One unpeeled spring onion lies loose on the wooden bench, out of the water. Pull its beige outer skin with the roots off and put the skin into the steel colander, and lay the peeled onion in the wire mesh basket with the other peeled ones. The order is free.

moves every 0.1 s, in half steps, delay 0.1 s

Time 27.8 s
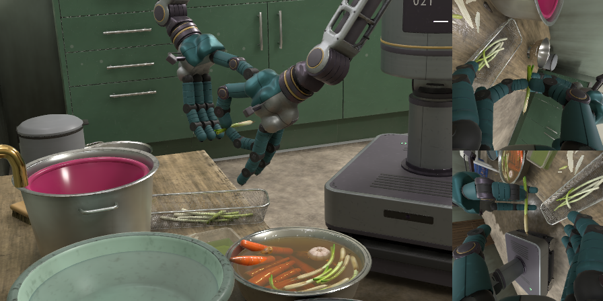C518 R501601676546570445440570538190t500390732i537609735m500608735r463609735e509442698 L497611652432555548453416528000t500517708i537370730m500489710r463371730e622472621

R505488513491506515500t500507500i500489500m500490500r500489500 L492490497504494504500i500504501r500504502
R503488514493506513500t500506500i500489500m500490500r500489500 L492492497504494504500i500502501
R502488516493506513500t500506500i500488500m500489500r500488500 L490492495506492505500t500495498r500502501
R503488512493504513500t500507500i500488500m500489500r500489500 L490492495508490505500
R503488512493504513500t500507500i500488500m500489500r500489500 L488492495509488507500
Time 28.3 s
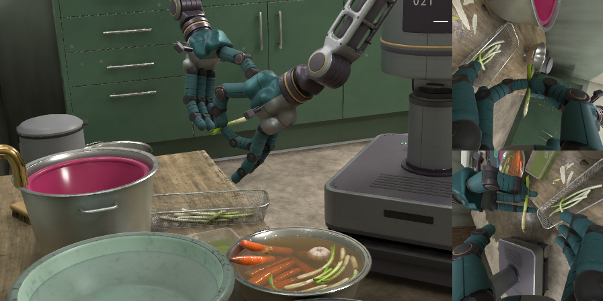C518 R501599679532571437432563537161t500401732i537589735m500590735r463589735e507434704 L494609650427550547454414521000t500517708i537375732m500490710r463375732e625476620

R501488512493504513500t500508500i500488500m500489500r500489500 L486490495509488507500
R501488512491506513500t500508500i500488500m500489500r500489500 L485490493509488507500
R503488512491506513500t500509500i500488500m500489500r500489500 L483488490509488509500
R503490514491506513500t500510500i500488500m500489500r500488500 L485492493509488509500
R501488514493506513500t500511500i500488500m500489500r500488500e492502517 L486492495507488507500
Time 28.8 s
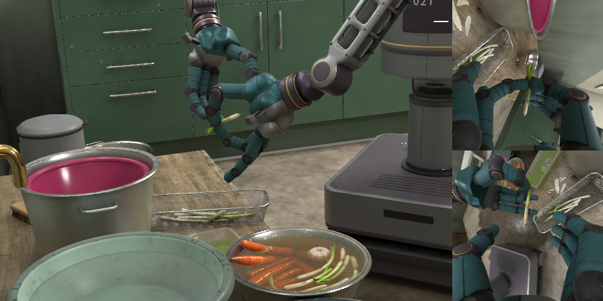C518 R501597682520569431426557535133t500413732i537571734m500574735r463573735e504431710 L489608649420542543457410509000t500516708i537375732m500490710r463375732e629483619

R501488512493504513500t500511500i500488500m500488500r500488500e493506515 L488490495507488507500
R503488510491504513500t500511500i500488500m500488500r500488500e493506515 L488490495507488507500
R501490512491506513500t500511500i500488500m500488500r500488500e490510523 L492494495506490505500
R503492514491506513500t500511500i500488500m500488500r500488500 L492494495506492505500
R501488512491506513500t500511500i500488500m500488500r500488500 L492490497506494505500
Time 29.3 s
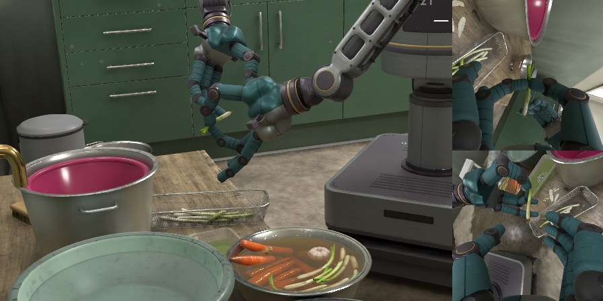C518 R500595685508566425421550535099t500429732i537553735m500556735r463554735e502431715 L486606647415536538461408500000t500516708i537375732m500490710r463375732e632488619

R501490514493504513500t500511500i500488500m500488500r500488500 L496494500504494502500
R501490512493504513500t500512500i500488500m500487500r500488500 L498494500502496502500
R499490510491504513500t500512500i500488500m500487500r500487500
R499490510491506513500t500512500i500488500m500487500r500488500
R495490508491506513500t500513500i500490500m500487500r500488500
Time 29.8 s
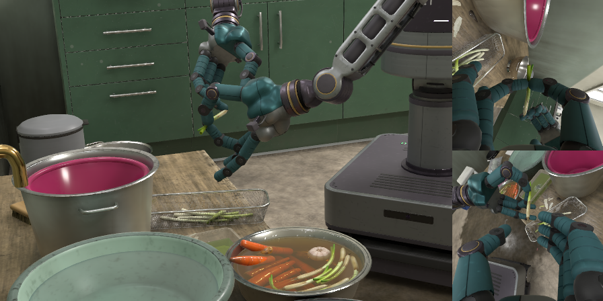C518 R499593687498562421417543535067t500443733i537536735m500539735r463538735e501433720 L485606647414534537462407497000t500516708i537375732m500490710r463375732e633490619

R496494504491506515500t500513500i500495500m500494500r500494500
R494498495491504515500t500513500i500497500m500495500r500495500
R497502494491506515500t500514499
R497502492491506513500t500513499
R501504490491506513500t500503498i500498499m500498499r500498499
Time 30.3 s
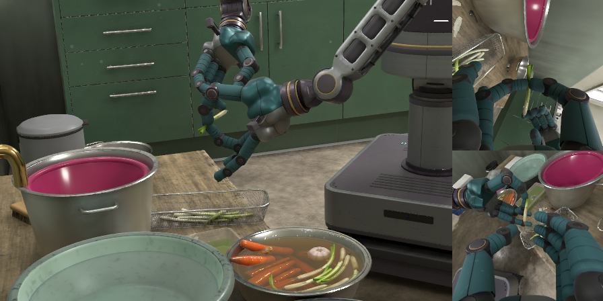C518 R497593687487555417413534536039t500462732i537528735m500529735r463528735e499438725 L485606647414534537462407497000t500516708i537375732m500490710r463375732e633490619

R499504490493506513500t500501500i500499500m500499500r500500499
R499504488495504510500t500499500i500501500
R499504486t500503500i500499500m500499500r500499500
R497504486498500502500t500506499i500498500m500497499r500498500
R499502488t500508498i500497499r500497499
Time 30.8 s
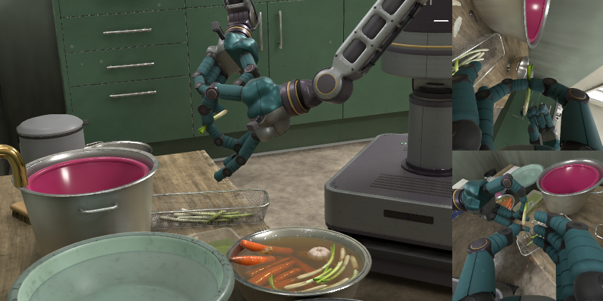C518 R496595684481550416412529537033t500466731i537528734m500527735r463527734e498445726 L485606647414534537462407497000t500516708i537375732m500490710r463375732e633490619

R501502492t500500501i500501500m500501500r500501500
Rt500498500i500501500m500502500
Rt500499501
hold
Rr500501501
Ri500500501m500499501r500500501
R503498490i500501500m500501500r500501500
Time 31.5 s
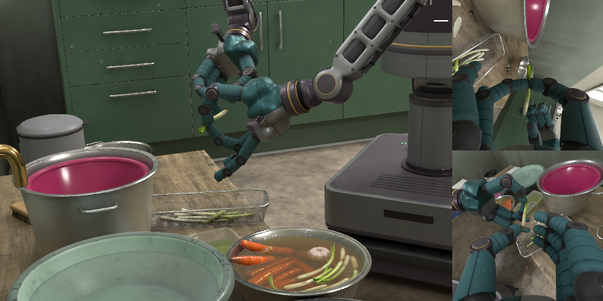C518 R496596682481549415412529537030t500469731i537527734m500527734r463528735e498446726 L485606647414534537462407497000t500516708i537375732m500490710r463375732e633490619

R504502476t500503500i500499500m500499500r500499500
R503506464502500502500i500497500m500497500r500497500
R502510460t500501500i500499500m500499500r500499500
R500512460m500499500r500499500
R498514460t500504500i500495500m500495500r500495500e509514473
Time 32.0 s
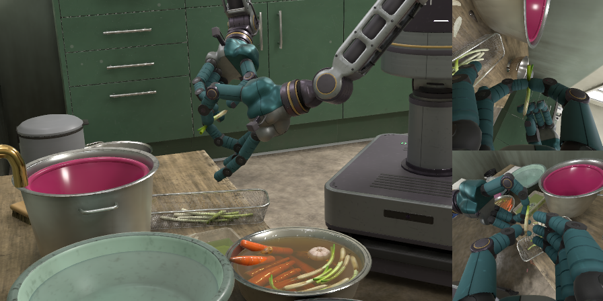C518 R496598675481550415411528537026t500471731i537526734m500526735r463526735e499447722 L485606647414534537462407497000t500516708i537375732m500490710r463375732e633490619

R497512464i500495500e509514473
R499510470m500495500r500495500
R500506484502502502500t500504500i500495500m500495500r500495500
R499498494t500504500i500495500m500495500r500495500
Ri500495500m500495500r500495500
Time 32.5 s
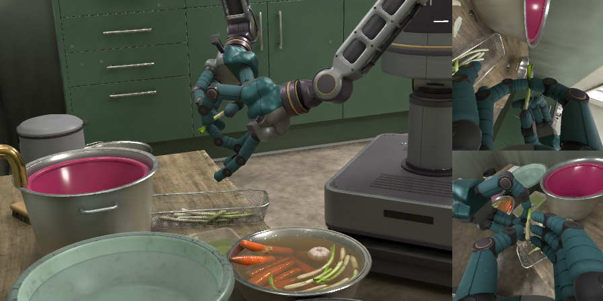C518 R495602668480550416411527537013t500477731i537519735m500518735r463519735e501450717 L485606647414534537462407497000t500516708i537375732m500490710r463375732e633490619

Rt500504501i500495500m500495500r500495500
Rt500500501i500495500m500499500r500495500
Rt500499500i500495500r500495500
Ri500495500r500495500
Rt500503499i500500499m500497499r500500499
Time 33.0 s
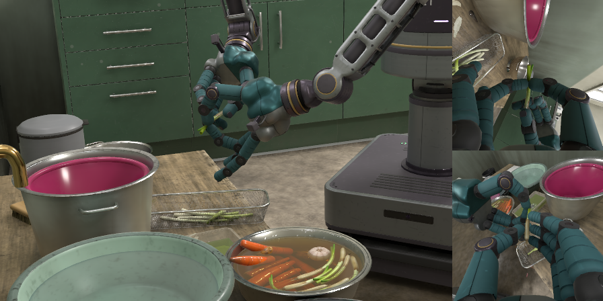C518 R495602668480550416411527538011t500477732i537511735m500517735r463511735e501450717 L485606646414534537462407497000t500516708i537375732m500490710r463375732e633490619

Rt500506498i500500499m500496499r500500499
Rt500507498r500500499
R502496502m500496499
R504496504t500504499m500495498
hold
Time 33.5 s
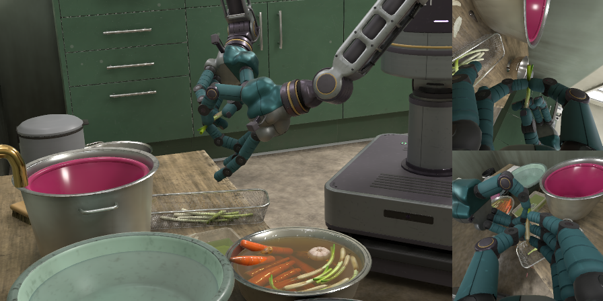C518 R495602668480550416411527538008t500481731i537511734m500517735r463511734e501450717 L485606647414534537462407497000t500516708i537375732m500490710r463375732e633490619

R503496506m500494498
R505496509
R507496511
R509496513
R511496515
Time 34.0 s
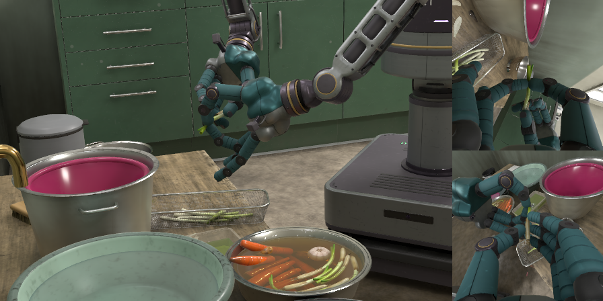C518 R496602670479550416411527538008t500481731i537511734m500517735r463511734e500450718 L485606647414534537462407497000t500516708i537375732m500490710r463375732e633490619

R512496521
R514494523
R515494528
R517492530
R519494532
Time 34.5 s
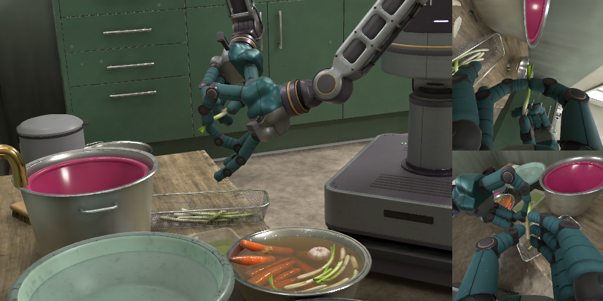C518 R499601675479550416411527538008t500481731i537511734m500517735r463511734e500450721 L485606647414534537462407497000t500516708i537375732m500490710r463375732e633490619

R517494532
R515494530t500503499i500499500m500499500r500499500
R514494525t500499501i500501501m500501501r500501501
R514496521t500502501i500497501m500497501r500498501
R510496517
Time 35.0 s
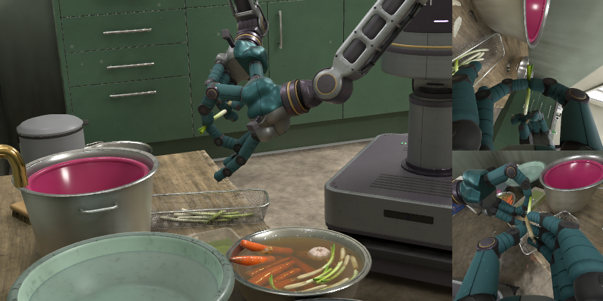C518 R503600682479550416411527538000t500483731i537512734m500512734r463511734e499452725 L485606647414534537462407497000t500516708i537375732m500490710r463375732e633490619

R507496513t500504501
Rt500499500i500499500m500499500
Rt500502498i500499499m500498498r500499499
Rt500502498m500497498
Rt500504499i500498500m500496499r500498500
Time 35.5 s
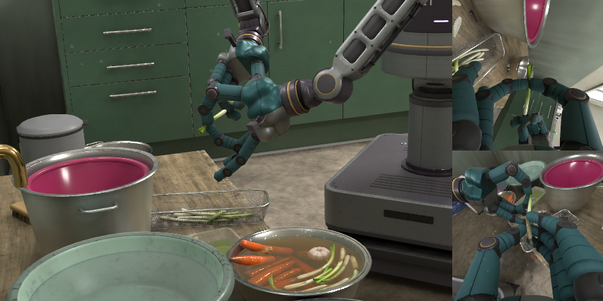C518 R504601684480550416411527538000t500485731i537508734m500510735r463508734e498452726 L485606647414534537462407497000t500516708i537375732m500490710r463375732e633490619

R498496502i500499500r500498500
R487498507502500500500e503500490
R475498512504500500500e503494490
R467500513506498501500t500503499i500499500m500496498e500486496
R456502518510500503500t500503499e500486500 L502500504496502500500
